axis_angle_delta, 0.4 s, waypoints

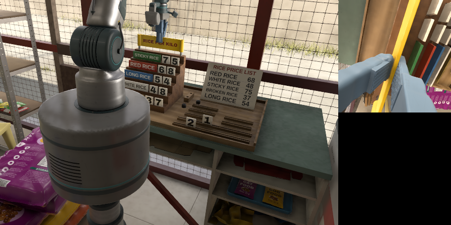R 654 94 292, -1 0 -100, -100 -1 1, 4. Base. Camera -620 -513 594, 82 35 -45, 41 -91 5

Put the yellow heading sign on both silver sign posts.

position: 0.0 0.0 -1.0; gripper: 0.0
base: 0.0 0.0 0.0
